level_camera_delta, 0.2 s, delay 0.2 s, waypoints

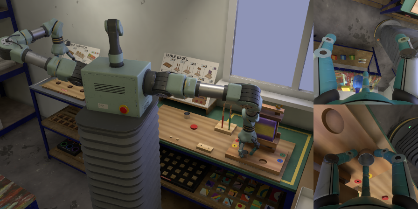R 444 1069 1305, -1 100 -1, -97 -1 23, 47, tips 0 -31 146, 27 16 146, -27 16 147. L -562 690 1646, 0 100 0, 99 0 17, 142, tips 0 82 147, 71 -41 147, -71 -41 147. Base. Camera 1131, -1 50 86, 100 3 0

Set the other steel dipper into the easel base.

R480470510500500500505t500497500i502501500m499500500 L499500500500500500500 B500500500
